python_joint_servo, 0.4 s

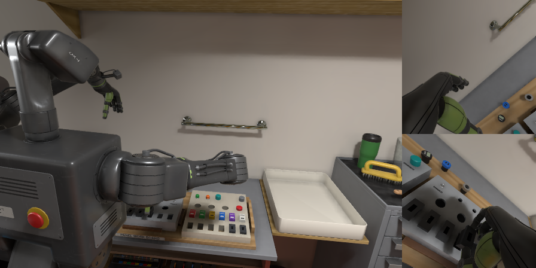R joints 75 35 -105 128 27 -81 96, 390 -71 86, 0 0 -100, 99 12 0, 23, tips 17 21 107, 16 73 108, 6 45 62, -10 42 56, -22 42 51. L joints 103 36 -69 97 71 -98 56, 528 149 427, 0 0 -100, -100 0 0, 96, tips 15 12 123, 21 -106 124, 4 -106 125, -13 -107 122, -28 -104 102. Torso joints 463. Base. Camera -393 -434 681, 93 20 -31, 22 -98 3
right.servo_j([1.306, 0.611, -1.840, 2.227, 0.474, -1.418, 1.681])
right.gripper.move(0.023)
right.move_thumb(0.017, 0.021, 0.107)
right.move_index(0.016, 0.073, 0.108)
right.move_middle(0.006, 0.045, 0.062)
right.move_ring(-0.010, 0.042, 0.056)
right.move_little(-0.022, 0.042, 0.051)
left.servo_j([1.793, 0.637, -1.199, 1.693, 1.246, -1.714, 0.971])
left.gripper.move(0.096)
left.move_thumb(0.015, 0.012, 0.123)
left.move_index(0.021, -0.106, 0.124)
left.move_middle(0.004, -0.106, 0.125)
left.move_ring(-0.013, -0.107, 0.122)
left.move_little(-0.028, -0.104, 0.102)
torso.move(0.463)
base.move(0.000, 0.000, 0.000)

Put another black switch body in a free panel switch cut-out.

right.servo_j([1.288, 0.607, -1.854, 2.209, 0.449, -1.405, 1.674])
right.gripper.move(0.008)
right.move_thumb(0.017, 0.028, 0.105)
right.move_index(0.018, 0.065, 0.106)
right.move_ring(-0.011, 0.042, 0.057)
right.move_little(-0.022, 0.042, 0.050)
